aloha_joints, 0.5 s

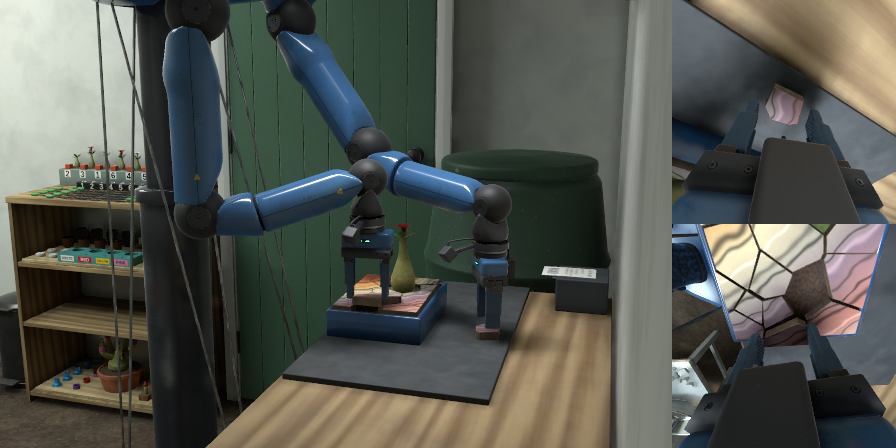R joints -26 -8 114 0 -107 -71, 352 -83 104, 0 0 -100, 99 12 0, 57. L joints -25 34 48 0 -82 45, 576 -11 53, 0 0 -100, 36 -93 0, 62. Torso joints 772. Base. Camera 782 -1490 546, -32 92 -20, 94 33 -1
[-0.428, 0.600, 0.831, 0.001, -1.430, 0.793, 0.66, -0.452, -0.135, 1.997, 0.003, -1.865, -1.243, 0.61, 0.772, 0.000, 0.000, 0.000]

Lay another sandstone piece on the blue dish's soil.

[-0.427, 0.617, 0.750, 0.001, -1.367, 0.791, 0.66, -0.454, -0.145, 1.962, -0.001, -1.814, -1.242, 0.50, 0.772, 0.000, 0.000, 0.000]
